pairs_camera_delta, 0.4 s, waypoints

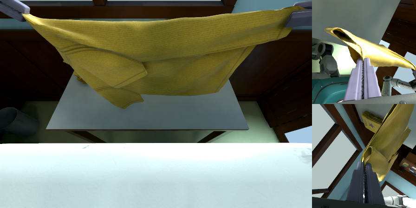R 238 -148 192, -84 -24 50, -28 96 -1, 3. L -230 -155 190, 70 29 65, 57 -78 -26, 2. Base. Head 0 60. Camera 1256, 0 -50 -87

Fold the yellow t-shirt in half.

R: position x=+23 y=+6 z=+11 rotation rx=+0.0 ry=-0.9 rz=-0.5 grip=-3 | L: position x=+21 y=+9 z=+9 rotation rx=-0.5 ry=+0.4 rz=-0.2 grip=-2 | base forward=+0 left=+0 turn_left=+0.0
